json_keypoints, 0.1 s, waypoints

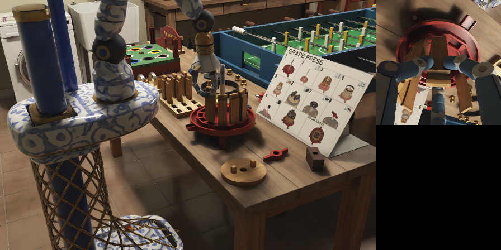R 341 -170 193, 8 3 -100, 2 100 3, 20, tips 0 -17 146, 13 9 146, -18 10 149. Base. Camera -315 -1265 707, 41 79 -45, 88 -48 -4
{"arm": {"points": [330.5, -173.4, 312.6, 340.1, -189.6, 192.4, 341.0, -150.1, 193.7], "thumb": [0.0, -16.5, 145.6], "index": [13.1, 9.1, 146.3], "middle": [-18.5, 9.6, 148.6]}, "base": [0.0, 0.0, 0.000]}

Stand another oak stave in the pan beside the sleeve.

{"arm": {"points": [335.2, -174.4, 291.5, 344.1, -183.2, 171.5, 344.0, -158.2, 172.3], "thumb": [0.0, -15.5, 145.0], "index": [9.5, 9.3, 145.0], "middle": [-12.8, 7.2, 146.8]}, "base": [0.7, -0.7, 0.000]}
